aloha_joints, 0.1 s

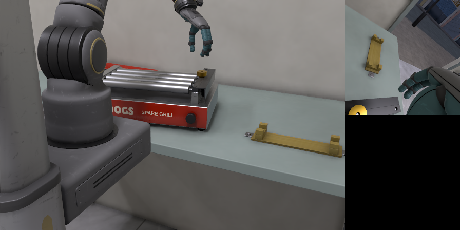R joints -9 30 -12 81 -25 90 127, 472 -90 210, 1 0 -100, -56 -83 0, 50, tips 12 8 104, 18 72 105, 3 70 105. Torso joints 542. Base. Camera -448 -441 398, 84 39 -36, 43 -90 1
[-0.162, 0.516, -0.209, 1.420, -0.434, 1.575, 2.209, 0.62, 0.012, 0.008, 0.104, 0.018, 0.072, 0.105, 0.003, 0.070, 0.105, 0.542, 0.000, 0.000, 0.000]

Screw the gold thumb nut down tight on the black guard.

[-0.186, 0.368, -0.218, 1.572, -0.456, 1.579, 2.218, 0.63, 0.012, 0.008, 0.104, 0.018, 0.071, 0.105, 0.003, 0.071, 0.105, 0.542, 0.000, 0.000, 0.000]
